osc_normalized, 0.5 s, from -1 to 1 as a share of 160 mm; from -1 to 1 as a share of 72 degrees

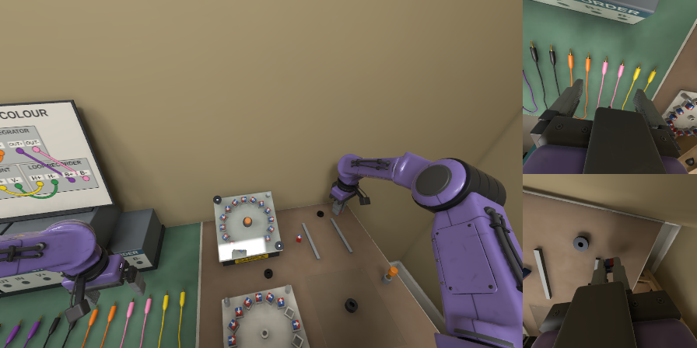R 607 -423 46, 1 0 -100, 36 -93 1, 15. L 410 280 122, 0 0 -100, 0 -100 0, 94. Base. Camera 135 -18 653, 77 -16 -62, -20 -98 0

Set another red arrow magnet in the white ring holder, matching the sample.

[-0.519, 0.524, 0.038, 0.001, -0.001, 0.090, 1.00, 0.000, 0.000, 0.000, 0.000, 0.000, 0.000, -1.00, 0.000, 0.000, 0.000]
